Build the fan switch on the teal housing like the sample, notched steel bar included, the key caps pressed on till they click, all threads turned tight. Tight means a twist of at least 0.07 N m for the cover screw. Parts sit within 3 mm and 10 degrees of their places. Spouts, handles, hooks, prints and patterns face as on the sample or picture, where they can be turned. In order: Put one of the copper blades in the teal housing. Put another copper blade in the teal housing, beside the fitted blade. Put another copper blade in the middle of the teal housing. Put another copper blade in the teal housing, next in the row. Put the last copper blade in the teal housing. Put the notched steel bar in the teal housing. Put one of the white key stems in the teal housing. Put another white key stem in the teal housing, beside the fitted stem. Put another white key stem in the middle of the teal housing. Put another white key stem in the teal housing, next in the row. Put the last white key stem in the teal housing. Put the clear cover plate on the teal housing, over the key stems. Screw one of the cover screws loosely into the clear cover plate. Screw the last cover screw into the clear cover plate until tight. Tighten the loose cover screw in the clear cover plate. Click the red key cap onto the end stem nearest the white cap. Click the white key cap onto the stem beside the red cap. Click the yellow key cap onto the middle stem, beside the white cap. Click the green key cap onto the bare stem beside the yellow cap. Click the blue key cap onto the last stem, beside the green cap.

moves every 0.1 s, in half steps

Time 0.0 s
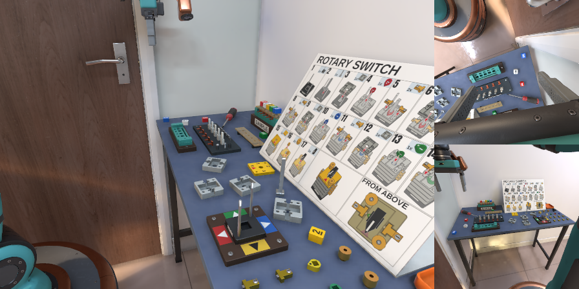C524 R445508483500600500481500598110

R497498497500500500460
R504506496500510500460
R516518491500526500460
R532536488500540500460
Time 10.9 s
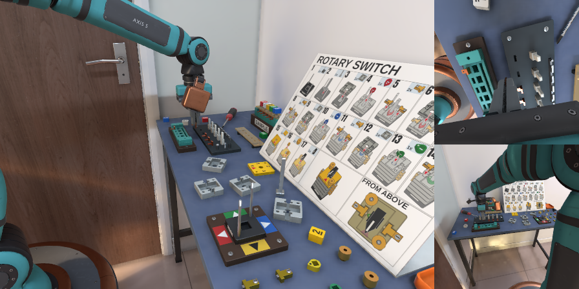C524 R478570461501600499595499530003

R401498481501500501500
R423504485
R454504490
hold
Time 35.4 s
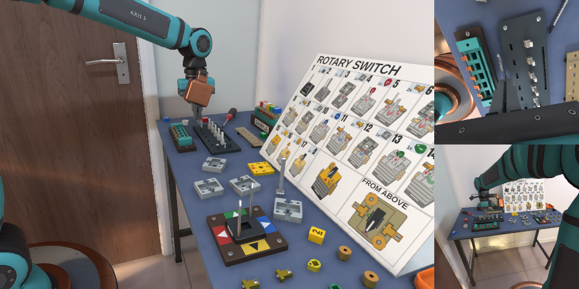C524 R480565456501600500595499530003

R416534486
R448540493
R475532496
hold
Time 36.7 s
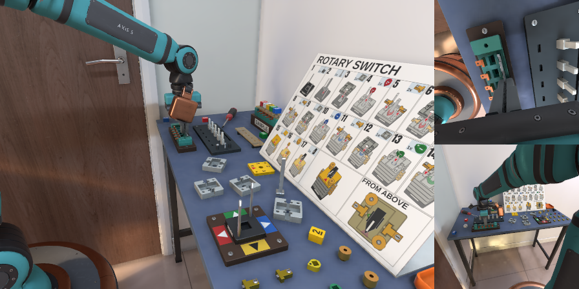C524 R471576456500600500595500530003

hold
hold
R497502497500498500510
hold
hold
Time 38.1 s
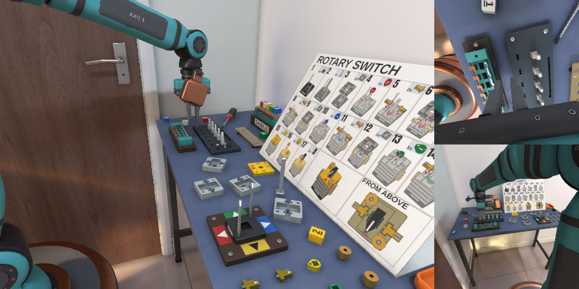C524 R480565463500600500595500531016

R573498564
R559502552
R539504535501502499500
hold
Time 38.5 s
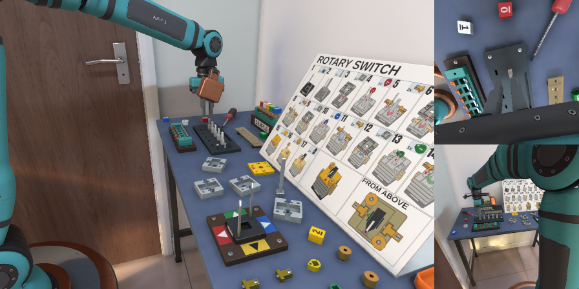C524 R490566473500600500595500531016

R508500506
hold
hold
hold
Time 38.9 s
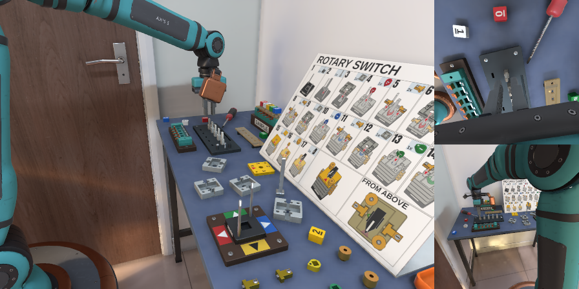C524 R491566474500600500595500530016

R499508499
R499518499
R499530499
R497534497
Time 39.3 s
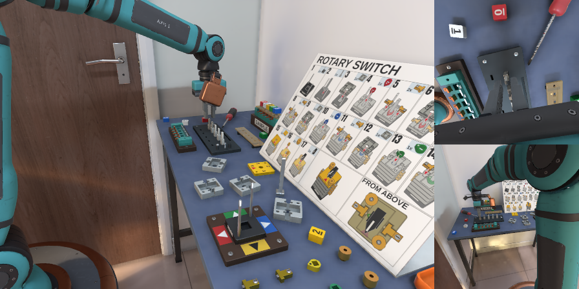C524 R491570474500600500595500530016

R497528497
R499516499
R499506499
hold
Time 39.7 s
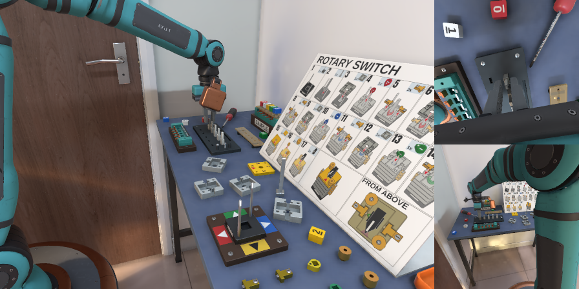C524 R491573474500600500595500530016

R499500499500500500484
hold
hold
hold
R499494499
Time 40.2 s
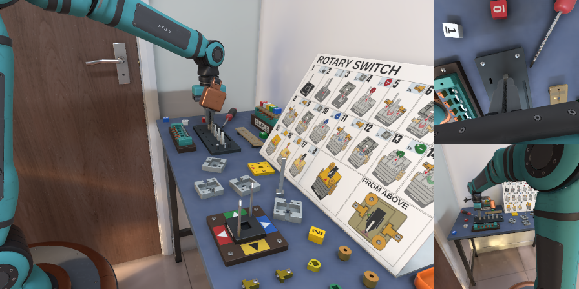C524 R491573474500600500595500530004

R499474499
R495452497
R475438490
R453438483
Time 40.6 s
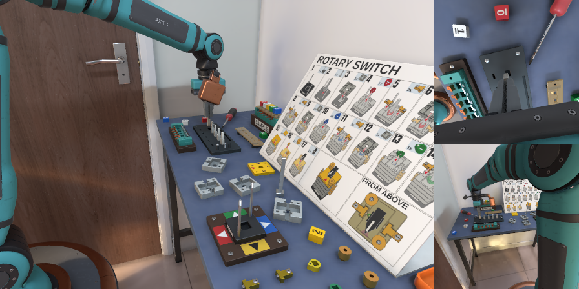C524 R490566473500600500595500530004

R425456476
R407476470
R396490467
R396496467
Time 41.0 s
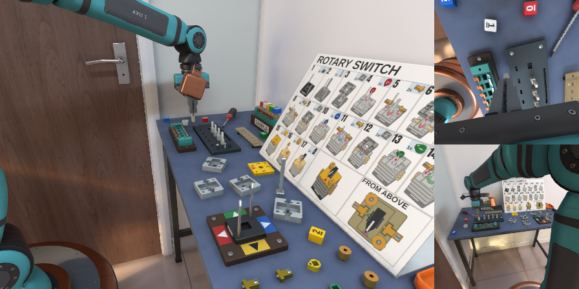C524 R475562469500600500595500530004

R410500471
R432504478
R458504486
hold
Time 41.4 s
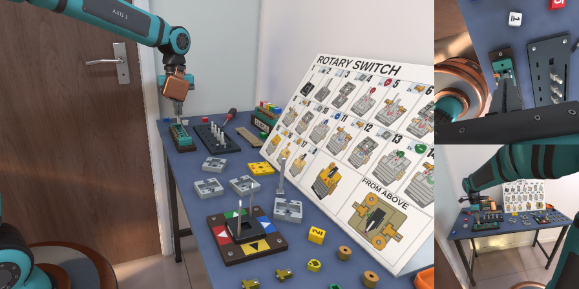C524 R465563466500600500595500530004

hold
R497498497
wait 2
R499514499
R499530499
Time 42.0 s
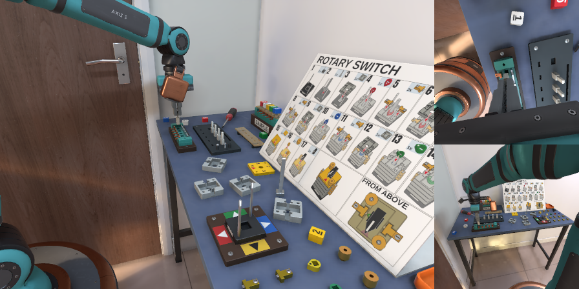C524 R464564466500600500595500530004

R499544499
R499546499
R497534497
hold
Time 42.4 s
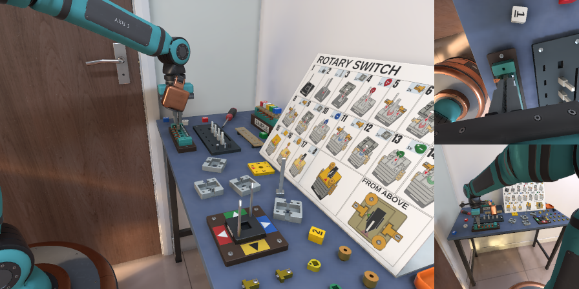C524 R464571466500600500595500530004

hold
hold
R499502499500500500511
hold
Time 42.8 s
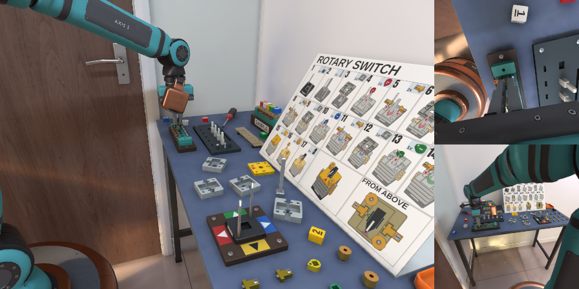C524 R464572466500600500595500530015

hold
hold
R497492497
R497468497
R503446497
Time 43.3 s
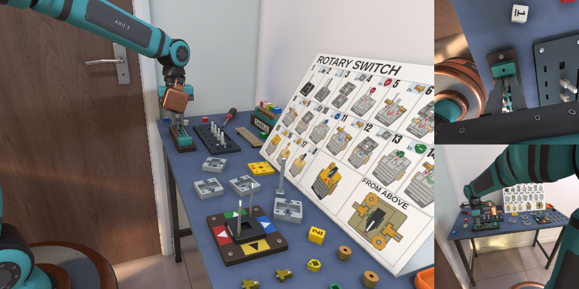C524 R464571466500600500595500530015

R530448498
R562468498
R589488498
R602496498
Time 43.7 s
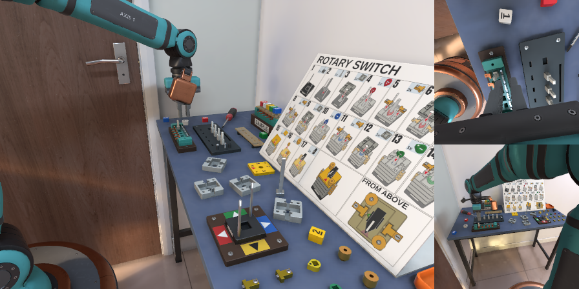C524 R472565466500600500595500531015

R606498496
R605498495
R590502495
R567504497
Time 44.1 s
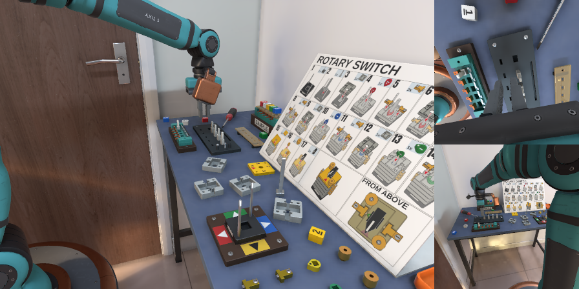C524 R489565465500600500595500531015

R538504498
hold
R506498498
hold
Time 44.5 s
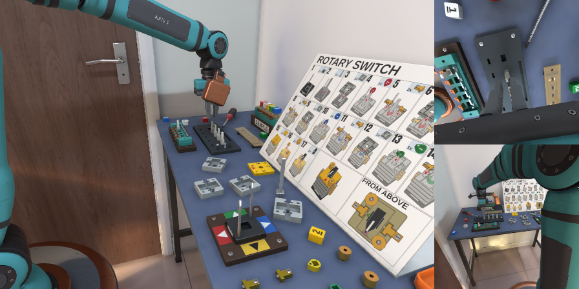C524 R494566465500600500595500531015

hold
hold
R499508499
R499518499
R499530499
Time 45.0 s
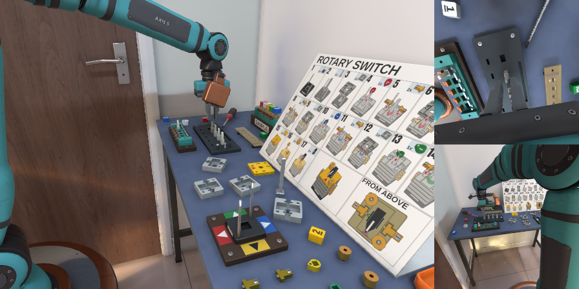C524 R494568465500600500595500530015

R499536499
R499530499
R499518499
hold
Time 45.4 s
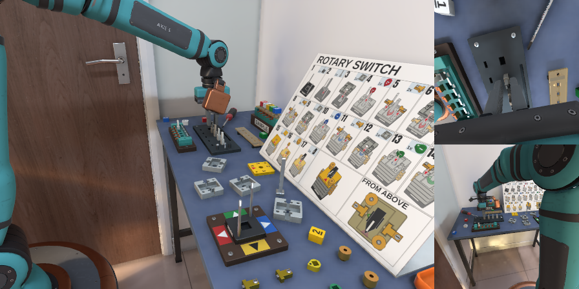C524 R494573465500600500595500530015

hold
hold
R499498499500498500485
hold
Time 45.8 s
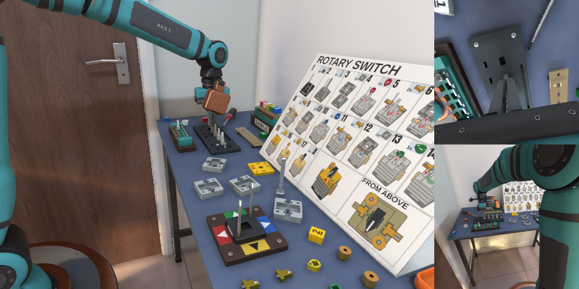C524 R494573465500600500595500531004

hold
hold
R499486499
R499462499
R486444494
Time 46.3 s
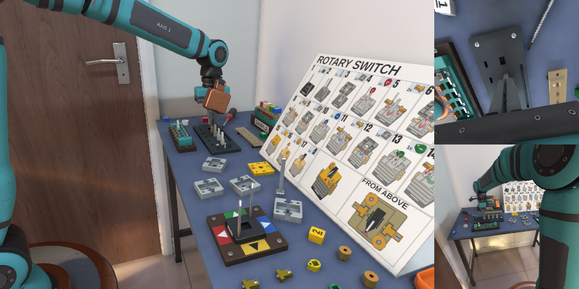C524 R494571466500600500595500531004

R464436489
R436446485
R412466482
R396484480
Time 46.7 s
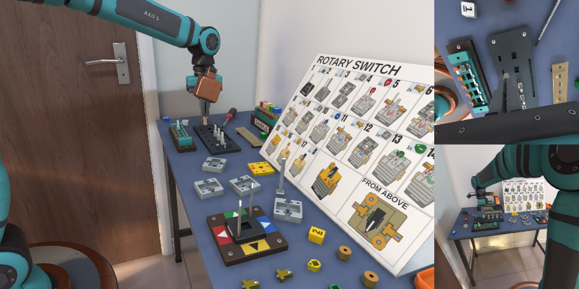C524 R486563464500600500595500531004

R389494478
R398498478
R417502482
R444504488
